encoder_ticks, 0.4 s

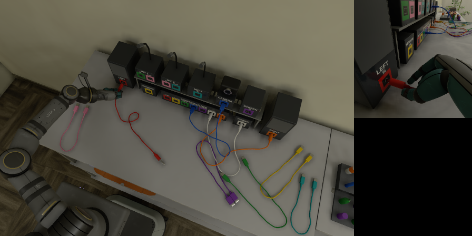R joints 106 -74 109 81 14 46 136, 604 157 34, 71 -1 -71, 0 -100 1, 4, tips 13 27 105, 13 52 105, 5 37 62. Torso joints 494. Base. Camera 162 -315 1000, 39 17 -91, 37 -93 -1
3249,1205,3285,2965,2207,2568,3594,4,13,27,105,13,52,105,5,37,62,494,0,0,2048

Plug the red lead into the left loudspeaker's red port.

3251,1204,3285,2963,2207,2568,3594,0,13,35,105,14,44,105,5,37,62,494,0,0,2048
